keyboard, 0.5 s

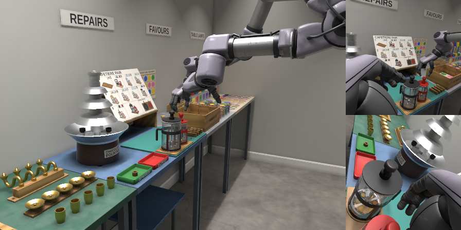R 46 309 1459, 2 100 -2, -87 1 -48, 40, tips 15 20 124, 23 74 125, 5 74 125, -11 40 66, -27 38 60. L 116 151 969, 38 68 63, 68 25 -69, 96, tips 15 11 123, 25 -101 126, 5 -105 125, -16 -104 122, -39 -101 104. Base. Camera 513, 0 23 97, 100 -1 0

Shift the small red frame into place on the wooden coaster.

R> d75 r18 s49 k9 q13 l4 x9 thumb 0 5 -1 index 0 -4 -1 middle 0 -3 -1
